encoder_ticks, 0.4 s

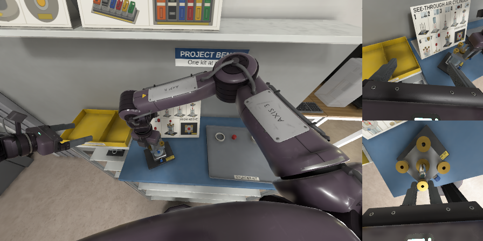R joints 101 -3 -110 84 -70 13 23, 436 79 176, 0 0 -100, -43 -90 0, 23. L joints 88 105 -92 121 -34 19 -107, 477 332 309, 61 -54 -57, -67 -75 0, 110. Torso joints 846. Base. Camera 130 -11 704, 64 -12 -76, -19 -98 0
3198,2011,795,3006,1247,2195,2315,23,3046,3243,998,3428,1659,2269,830,110,846,0,0,2048

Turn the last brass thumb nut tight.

3194,2013,798,3006,1243,2188,2897,0,3047,3243,999,3428,1658,2269,831,110,846,0,0,2048
